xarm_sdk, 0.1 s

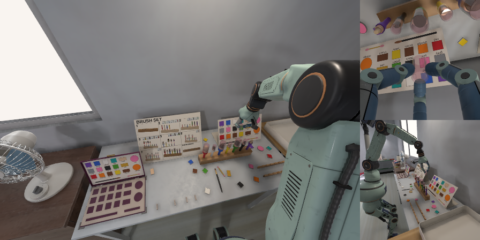R 478 -257 243, 21 -9 -97, 70 71 8, 18, tips 0 -17 146, 15 8 146, -14 8 146. Base. Camera 55 194 730, 73 -15 -67, -20 -98 0
arm.set_servo_cartesian([477.5, -257.1, 243.2, 175.1, 12.3, 134.0])
arm.set_gripper_position(106)
arm.move_thumb(0.0, -17.3, 145.8)
arm.move_index(15.2, 8.3, 146.0)
arm.move_middle(-14.0, 7.9, 145.6)
base.move(0.0, 0.0, 0.0)

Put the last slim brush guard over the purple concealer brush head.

arm.set_servo_cartesian([451.6, -301.5, 225.0, 176.3, 9.5, 139.3])
arm.set_gripper_position(17)
arm.move_thumb(0.0, -8.0, 141.9)
arm.move_index(2.6, 0.1, 139.0)
arm.move_middle(-3.1, 1.9, 139.7)
